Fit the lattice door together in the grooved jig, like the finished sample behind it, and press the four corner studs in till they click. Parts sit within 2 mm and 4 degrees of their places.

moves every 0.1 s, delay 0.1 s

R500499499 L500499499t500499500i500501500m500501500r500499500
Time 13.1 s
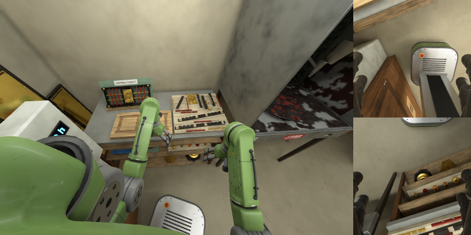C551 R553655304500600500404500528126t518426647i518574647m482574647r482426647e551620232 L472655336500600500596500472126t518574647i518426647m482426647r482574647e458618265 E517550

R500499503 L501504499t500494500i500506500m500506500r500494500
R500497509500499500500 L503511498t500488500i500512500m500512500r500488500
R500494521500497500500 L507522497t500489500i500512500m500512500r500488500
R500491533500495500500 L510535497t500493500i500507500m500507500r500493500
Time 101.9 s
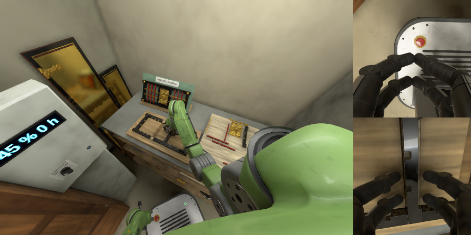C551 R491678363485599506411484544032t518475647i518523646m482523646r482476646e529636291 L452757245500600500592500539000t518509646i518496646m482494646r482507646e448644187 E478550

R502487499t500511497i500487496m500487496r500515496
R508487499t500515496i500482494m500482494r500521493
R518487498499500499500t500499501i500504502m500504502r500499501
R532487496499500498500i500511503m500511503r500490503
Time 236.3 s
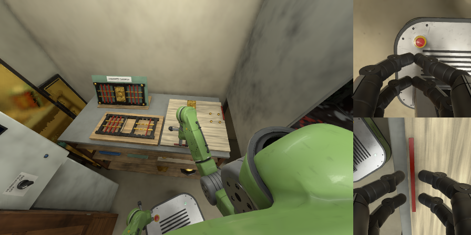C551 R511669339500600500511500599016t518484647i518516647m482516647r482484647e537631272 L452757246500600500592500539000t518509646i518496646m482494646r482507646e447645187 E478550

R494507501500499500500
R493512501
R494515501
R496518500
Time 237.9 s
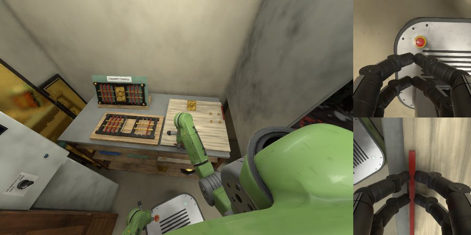C551 R508680340500600500510500599002t519492646i518509646m482508646r482491646e537638272 L452757246500600500592500539000t518509646i518496646m482494646r482507646e447645187 E478550

R498484500500497501500t500526484m500464475r500538474
R495480499500494501500
R487482498500487501500
R479486498500479502500
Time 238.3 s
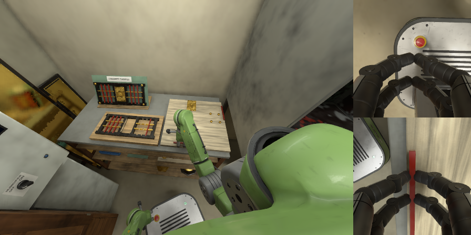C551 R507674340499600500504500600001t519492646i518509646m482508646r482491646e537635272 L452757246500600500592500539000t518509646i518496646m482494646r482507646e447645187 E478550

R471491498501471504500
R467495498501466505500
R466498497502464505500
R466499497503464505500
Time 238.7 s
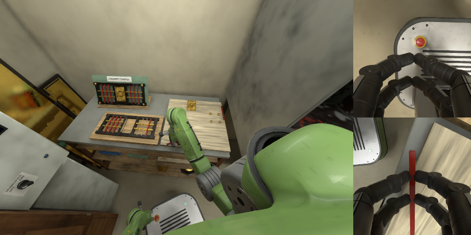C551 R493671339493600500456497590001t519492646i518509646m482508646r482491646e533633276 L452757246500600500592500539000t518509646i518496646m482494646r482507646e447645187 E478550

R466499497503465505500e492497506
R466499497504465505500e491497507
R466499497504465506500e491498507
R466500497505465506500e491499506
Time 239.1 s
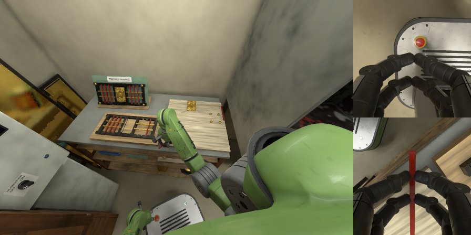C551 R478671338487599500418489557001t519492646i518509646m482508646r482491646e529632278 L452757246500600500592500539000t518509646i518496646m482494646r482507646e447645187 E478550

R468499497505466505500
R471499498505469505500
R478499498505477504500
R486499498503485503500
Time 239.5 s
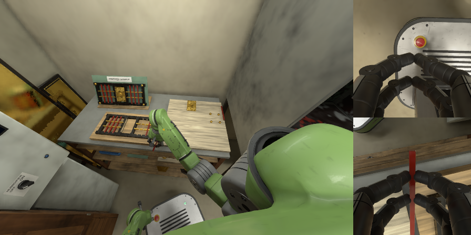C551 R466671337481598499403482516001t519492645i518509646m482508646r482491646e526631281 L452757245500600500592500539000t518509646i518496646m482494646r482507646e448645187 E478550

R493499499502493502500
hold
hold
hold
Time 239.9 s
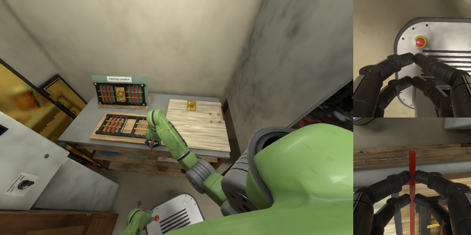C551 R464671336480598500403480510001t519492645i518509646m482508646r482491646e525631281 L452757246500600500592500539000t518509646i518496646m482494646r482507646e447645187 E478550

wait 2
B503501500
B513503500
B527506500
B540509500
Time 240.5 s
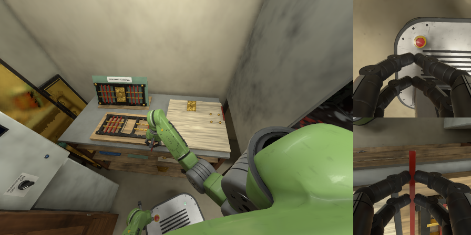C551 R463671337479598500403479510001t519492645i518509646m482508646r482491646e523632284 L451757247500600500592500539000t518509646i518496646m482494646r482507646e445645191 E478550

B549512501
B554513501
B554513500
B549512500
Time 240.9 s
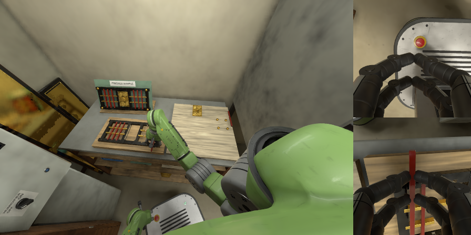C551 R464671336480598500403480510001t519492645i518509646m482508646r482491646e524631283 L452757245500600500592500539000t518509646i518496646m482494646r482507646e446645189 E478550

B540510500
B528506501
B514503500
hold
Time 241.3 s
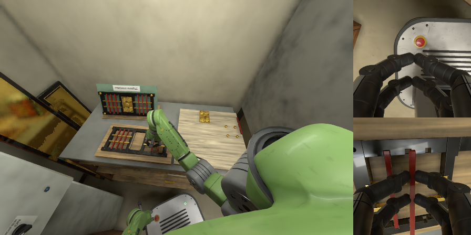C551 R465671335480598500403480510001t519492645i518509646m482508646r482491646e526631279 L453757244500600500592500539000t518509646i518496646m482494646r482507646e449645186 E478550

hold
hold
hold
hold
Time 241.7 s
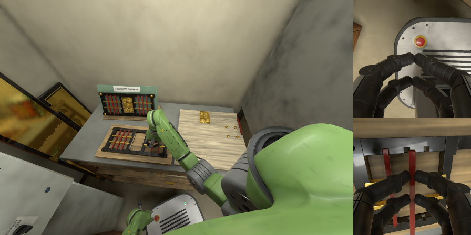C551 R464671337480598500403480510001t519492645i518509646m482508646r482491646e525632281 L452757246500600500592500539000t518509646i518496646m482494646r482507646e447645188 E478550

hold
hold
hold
R502502496500498500500e501506499 Le500505496
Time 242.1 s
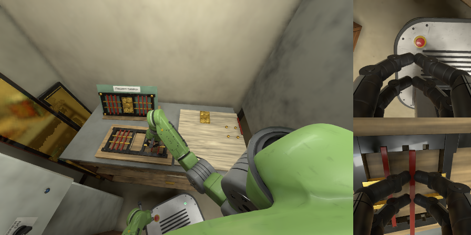C551 R464671336480598500403480510001t519492645i518509646m482508646r482491646e525631280 L452757245500600500592500539000t518509646i518496646m482494646r482507646e448645187 E478550

R502505495500497500500
R502507496
R501505499
R501506499
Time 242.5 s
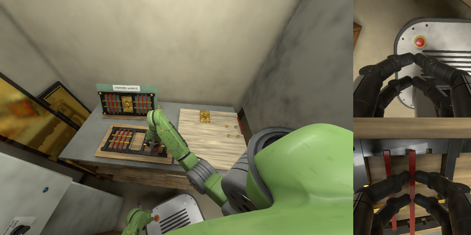C551 R464672335480598499402480508001t519492645i518509646m482508646r482491646e526632280 L452755246500600500592500539000t518509646i518496646m482494646r482507646e447644186 E478550

R500505500t500525485i500462474
R501504501
R501502503
R502501503502500500500
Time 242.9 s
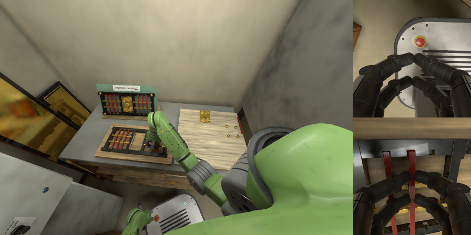C551 R464674336480598499402480508001t519492646i518509646m482508646r482491646e526633280 L452756246500600500592500539000t518509646i518496646m482494646r482507646e447644186 E478550

R502501501503500500500
R503501500
R504501499501500499500
R502501499500500494500
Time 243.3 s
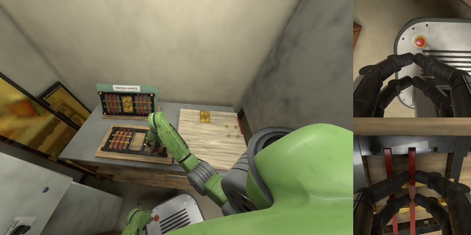C551 R465674336480598502402480507001t519492646i518509646m482509646r482491646e526633279 L452756246500600500592500539000t518509646i518496646m482494646r482507646e447644186 E478550

R499503500499500489500
R497504500498500487500
R497505499498500487500
R498504498499500491500
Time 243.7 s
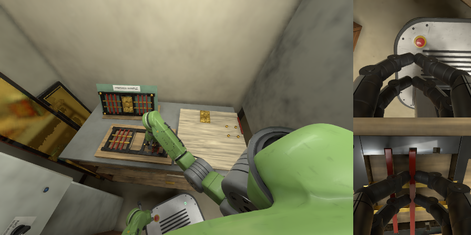C551 R465675336492600500401492507001t519492645i518509646m482509646r482491646e522630282 L452756246500600500592500539000t518509646i518496646m482494646r482507646e447644186 E478550

R499501497
R500500497
R501499496
R501500496
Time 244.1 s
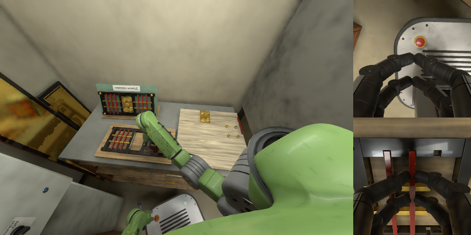C551 R464676335500600500400500507001t519492645i518509646m482509646r482491646e519628283 L452756245500600500592500539000t518509646i518496646m482494646r482507646e447644186 E478550

R500501496
R500503498
R501504500
hold
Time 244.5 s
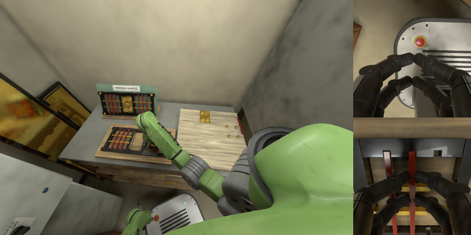C551 R464676335500600500400500507001t518492645i518509646m482509646r482491646e519629283 L452756245500600500592500539000t518509646i518496646m482494646r482507646e447644186 E478550

R501501500
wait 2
Rt500513494i500479489m500480490r500521490
Rt500499500i500499500m500499500r500501500
Ri500501500m500501500r500499500
Rt500499500i500501500m500501500r500499500
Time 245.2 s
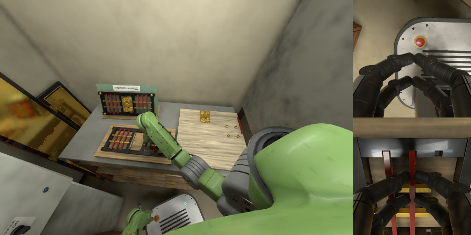C551 R464677336500600500400500507004t519491646i518511646m482510646r482490647e519629284 L452756246500600500592500539000t518509646i518496646m482494646r482507646e447644186 E478550

Rt500499499i500501499m500501499r500499499
Rt500498499i500502499m500502499r500498499
Rt500496500i500503500m500503500r500496500
Rt500497500i500503500m500503500r500496500
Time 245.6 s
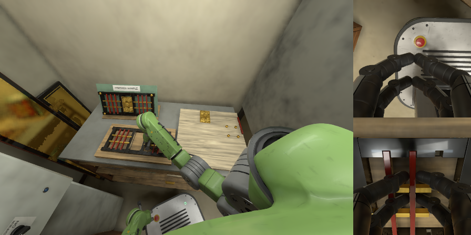C551 R464677336500600500400500507010t519488645i518513646m482513646r482489645e519629284 L452756246500600500592500539000t518509646i518496646m482494646r482507646e448644186 E478550

Rt500499500i500501500m500501500r500495500
Rr500495501
R501496500
R501490500r500495502
R501486500
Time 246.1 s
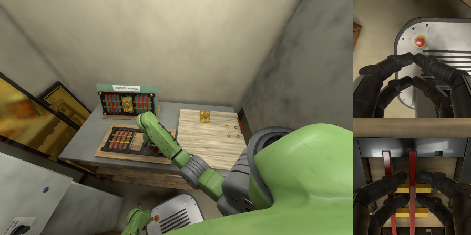C551 R464677336500600500400500507012t519487645i518515646m482514646r482486645e519629284 L452756246500600500592500539000t518509646i518496646m482494646r482507646e448644186 E478550

R503486500t500499500m500501500r500499500
R510488502t500498501i500501501r500501500
R521488506m500502501r500501500
R533489510500500499500t500498501
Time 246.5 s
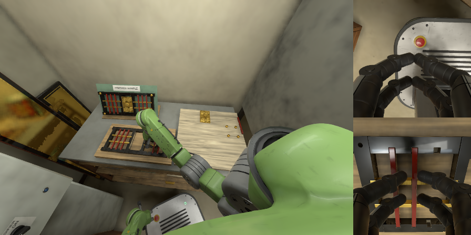C551 R466671336500600500400500507013t519486646i518515646m482514646r482484646e520627284 L452756246500600500592500539000t518509646i518496646m482494646r482507646e448644186 E478550

R545492513i500501500r500499500
R552496515500501499500m500501500r500499500
R555498516t500499500
R555499516500500498500e518494494 Le499500500
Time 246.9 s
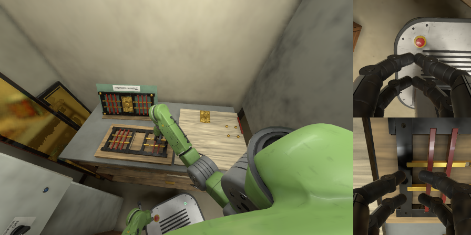C551 R482668341500600500400500508016t519484646i518516647m482516647r482484646e527625282 L452756246500600500592500539000t518509646i518496646m482494646r482507646e447644186 E478550

R555500516e515494496
R554501516500500498500e513496498
R554500517500501498500e512496500 Le500500501
R554500516
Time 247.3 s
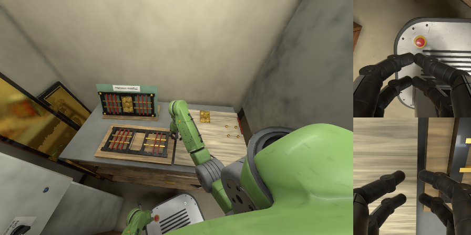C551 R505668348501600499400501508017t519484646i518517647m482516647r482483646e534624280 L452756246500600500592500539000t518509646i518496646m482494646r482507646e447644186 E478550

R555500516
R555500516500500498500
R554499517
R554500517501500498500
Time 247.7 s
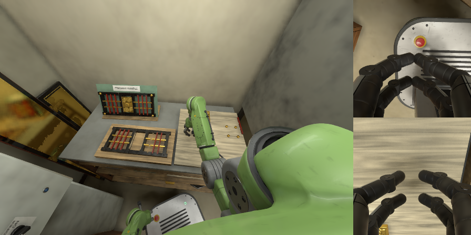C551 R527668355502600499400502508017t519484646i518517647m482516647r482483646e538622282 L452756246500600500592500539000t518509646i518496646m482494646r482507646e447644186 E478550

R554500516501501498500
R554500516
R554499516500500498500
R554499516500500498500e516493519
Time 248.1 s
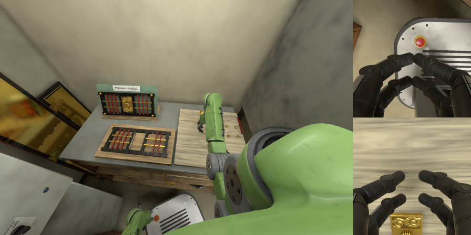C551 R552668363503600499400503509017t519484646i518517647m482516647r482483646e544621290 L452756246500600500592500539000t518509646i518496646m482494646r482507646e447644186 E478550

R554499516e517492520
R554500516e519493521
R554500517501500498500e521493522
R554499517
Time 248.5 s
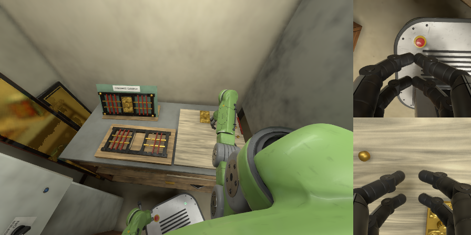C551 R572669369504600499401504509017t519484646i518517647m482516647r482483646e550618296 L452756245500600500592500539000t518509646i518496646m482494646r482507646e447644186 E478550

R554498516501501498500
R554498516
R554499517501500498500
R552499516501500498500
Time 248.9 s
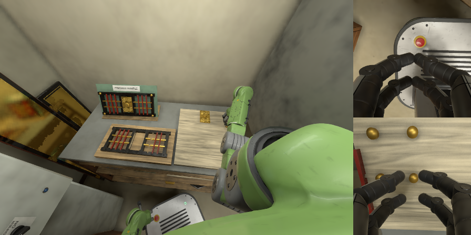C551 R597668377506600499401506510017t519484646i518517647m482516647r482483646e563612309 L452756245500600500592500539000t518509646i518496646m482494646r482507646e447644186 E478550

R550499515
R542498513
R530498509501500498500
R516498505
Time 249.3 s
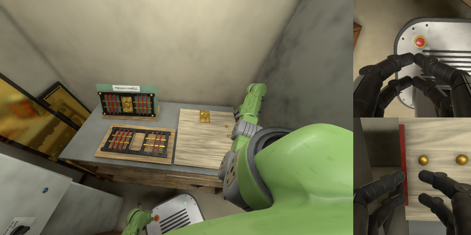C551 R614668382506600498401507510017t519484646i518517647m482516647r482483646e572607316 L452756245500600500592500539000t518509646i518496646m482494646r482507646e447644186 E478550

hold
hold
R502498500
Rt500497501
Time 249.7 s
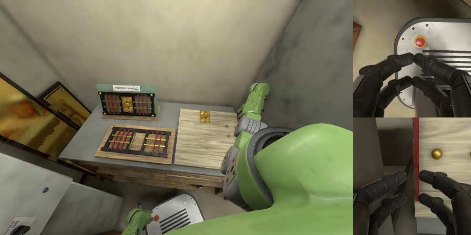C551 R619668384508600499401508510015t519486646i518517647m482516647r482483646e575606318 L452756245500600500592500539000t518509646i518496646m482494646r482507646e447644186 E478550

R501500500
R500503502t500496501
R499508502
R498514502t500497500
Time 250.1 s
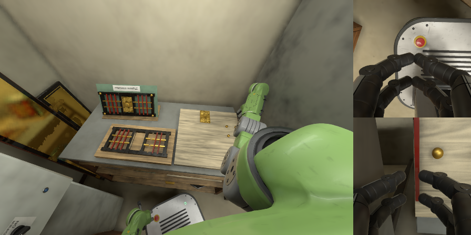C551 R618670385509600499401509510017t519484647i518517647m482516647r482483646e574607319 L452756245500600500592500539000t518509646i518496646m482494646r482507646e447644186 E478550

R498517502
R498518501
R498516500
R499512499
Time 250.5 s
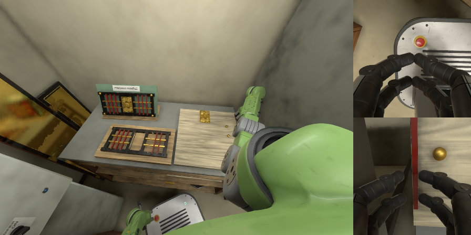C551 R618676385508600499401508510019t519482647i518517647m482516647r482483646e574608319 L452756245500600500592500539000t518509646i518496646m482494646r482507646e447644186 E478550

R499506499t500505500i500495500m500495500r500505500
R499503499
Rt500505500i500495500m500495500
Rt500505500i500495500m500495500r500505500
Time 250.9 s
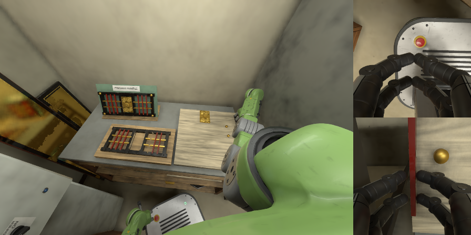C551 R618679385508600499401508510010t519486647i518512646m482512646r482487646e574610319 L452756245500600500592500539000t518509646i518496646m482494646r482507646e447644186 E478550

Rt500505500i500495500m500495500r500505500
Rt500505500i500495500m500495500r500505500
Rt500506497i500492496m500492496r500508496
R500498499t500516491i500477487m500477487r500523487
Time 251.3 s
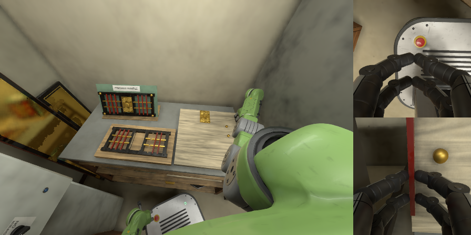C551 R618679386508600499401508510005t519490647i518510647m482510647r482490647e574610319 L452756245500600500592500539000t518509646i518496646m482494646r482507646e447644186 E478550

R500494499t500525484i500464475m500464475r500535476
R498486499t500527483i500462473m500462473r500537474
R493480497t500525484i500463474m500463474
R483478495501500501500r500536476e490497493 Le500500499
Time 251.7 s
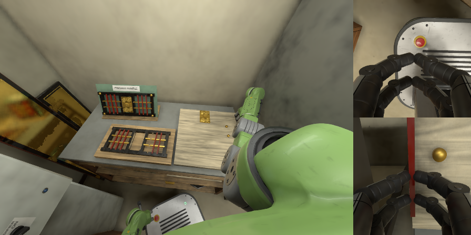C551 R617676385508600499401508510001t519492645i518509646m482509646r482491645e574609319 L451756245500600500592500539000t518509646i518496646m482494646r482507646e447644186 E478550

R470482492t500525485
R459488490500500502500
R451493488499500503500
R446497487499500503500
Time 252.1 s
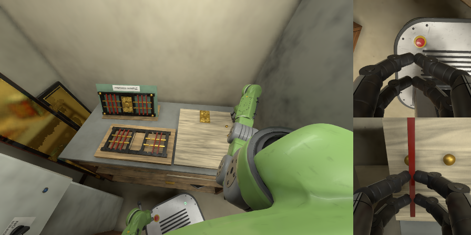C551 R604669382506600501401506510001t519492645i518509646m482509646r482491645e567611314 L452755245500600500592500539000t518509646i518496646m482494646r482507646e447644186 E478550

R444499487499500504500
R444499487499500504500
R444499487499500504500
R444500486499500503500
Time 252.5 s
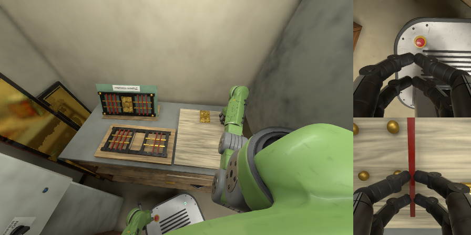C551 R582669377502600500401502510001t519492645i518509646m482509646r482491645e557616306 L452755245500600500592500539000t518509646i518496646m482494646r482507646e447644186 E478550

R444500487499500503500
R445500487500500504500e481505483
R445500487500500504500e483504483
R445500486499500504500e483505484
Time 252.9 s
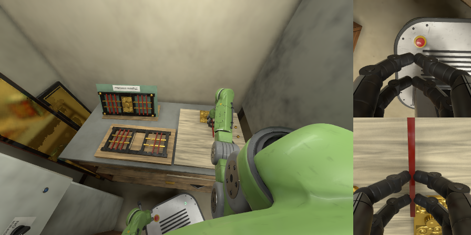C551 R556669371498600501401498510001t519492645i518509646m482509646r482491645e546620296 L452756245500600500592500539000t518509646i518496646m482494646r482507646e447644186 E478550

R445501486499500504500e485506486
R445500487e486506488
R445500487500500503500e486505489
R445499487500500504500e487504491
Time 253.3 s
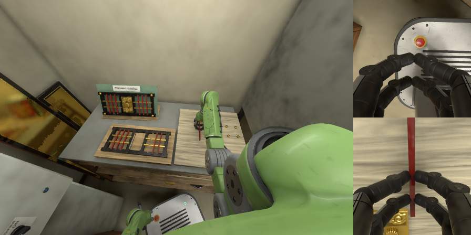C551 R537669366495600500401495510001t519492645i518509646m482509646r482491645e541622292 L452756245500600500592500539000t518509646i518496646m482494646r482507646e447644186 E478550

R445499487500500504500
R445500487500500504500
R446500487500500504500
R446500487500500504500
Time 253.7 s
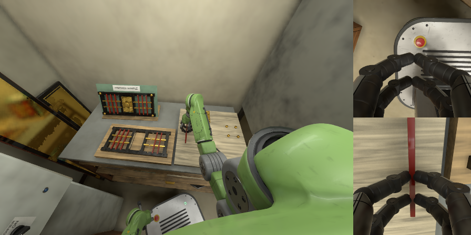C551 R514669361490600500401490510001t519492645i518509646m482509646r482491645e536624288 L452755246500600500592500539000t518509646i518496646m482494646r482507646e447644186 E478550

R446500487500500504500
R446500487
R446499488500500503500
R446499488500499504500
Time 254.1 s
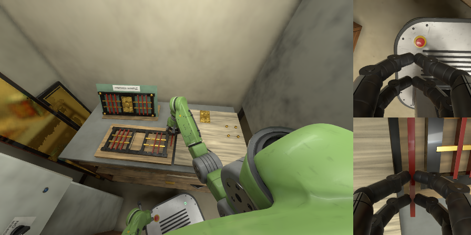C551 R488669355487599500401487510001t519492645i518509646m482509646r482491645e529626288 L452755246500600500592500539000t518509646i518496646m482494646r482507646e447644186 E478550

R446500487500499504500
R448501488500500504500t500524486i500462473e482500504
R450503488500500504500
R459504490
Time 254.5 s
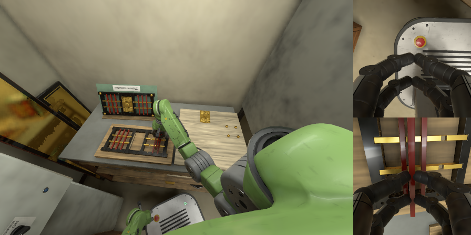C551 R469670351483599500402483510001t519492645i518509646m482509646r482491645e523627289 L452756245500600500592500539000t518509646i518496646m482494646r482507646e447644186 E478550

R471504493500500503500
R483502496
hold
hold
